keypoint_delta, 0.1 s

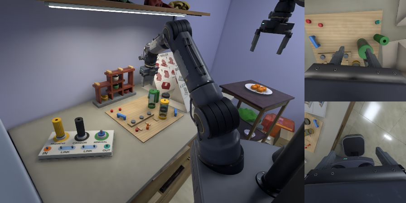R 541 117 750, 0 100 0, 99 0 -13, 110. L 1 416 937, -7 99 8, 78 0 62, 58. Base. Camera 603, 4 50 86, 100 -8 0

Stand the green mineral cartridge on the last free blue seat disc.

R500500500500500500500500500 L541510543501499500496499507
